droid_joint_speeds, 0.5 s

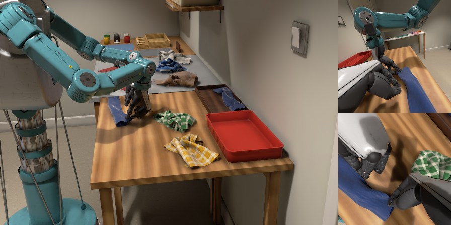R joints 45 20 -47 80 48 -101 36, 416 -144 25, -72 0 -69, 69 7 -72, 0, tips 15 39 125, 16 53 126, 7 45 63. L joints 49 13 -59 69 90 -63 -31, 416 -48 51, -44 -24 -87, -31 95 -10, 0, tips 14 -39 124, 17 -50 125, 6 -44 68. Torso joints 342. Base. Camera 312 -1584 603, 17 91 -37, 98 -20 -3

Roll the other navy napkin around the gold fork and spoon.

[0.00, 0.01, 0.00, 0.01, 0.01, -0.01, 0.00, 0.85, -0.002, -0.049, 0.006, -0.007, 0.051, 0.006, 0.000, -0.003, 0.020, 0.02, 0.22, -0.11, 0.45, -0.36, 0.06, 0.62, 0.61, 0.000, 0.058, 0.001, -0.004, -0.061, 0.000, 0.000, 0.000, 0.011, 0.000, 0.000, 0.000, 0.000]
